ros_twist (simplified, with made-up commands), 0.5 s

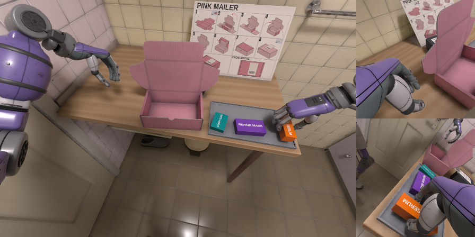R 496 -331 861, 0 0 -100, 3 100 0, 30, tips 16 26 124, 21 71 125, 4 71 125, -12 70 121. L 552 290 960, -20 -29 -94, -93 37 9, 24, tips 15 -28 124, 21 -66 125, 4 -67 125, -13 -67 121. Base. Head 7 53. Camera 167 9 1285, 60 7 -79, 12 -99 0

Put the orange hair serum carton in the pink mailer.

right_twist: {linear: {x: 0.000, y: 0.000, z: 0.058}, angular: {x: 0.00, y: 0.00, z: 0.00}}
right_gripper: {position: 0.015}
right_thumb: {thumb_x: 0.000, thumb_y: 0.000, thumb_z: 0.000}
right_index: {index_x: 0.000, index_y: 0.000, index_z: 0.000}
right_middle: {middle_x: 0.000, middle_y: 0.000, middle_z: 0.000}
right_ring: {ring_x: 0.000, ring_y: 0.000, ring_z: 0.000}
left_twist: {linear: {x: 0.000, y: 0.000, z: 0.000}, angular: {x: 0.00, y: 0.00, z: 0.00}}
left_gripper: {position: 0.024}
left_thumb: {thumb_x: 0.000, thumb_y: 0.000, thumb_z: 0.000}
left_index: {index_x: 0.000, index_y: 0.000, index_z: 0.000}
left_middle: {middle_x: 0.000, middle_y: 0.000, middle_z: 0.000}
left_ring: {ring_x: 0.000, ring_y: 0.000, ring_z: 0.000}
cmd_vel: {linear: {x: 0.000, y: 0.000}, angular: {z: 0.000}}
head: {pan: 0.00, tilt: 0.00}
